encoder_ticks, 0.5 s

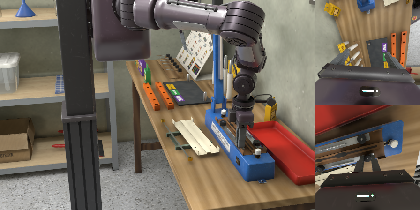R joints 90 47 -124 108 -58 -9 -23, 402 -220 83, 0 0 -100, -17 -99 0, 22. L joints 131 79 -129 126 -75 3 -150, 411 304 281, 19 -11 -98, -94 27 -22, 110. Torso joints 789. Base. Camera -105 -1372 726, 18 91 -38, 98 -20 -1
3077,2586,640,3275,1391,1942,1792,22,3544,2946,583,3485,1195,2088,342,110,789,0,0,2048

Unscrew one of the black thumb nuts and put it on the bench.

3082,2579,631,3273,1396,1943,1022,0,3530,2947,597,3484,1193,2086,340,110,790,0,0,2048
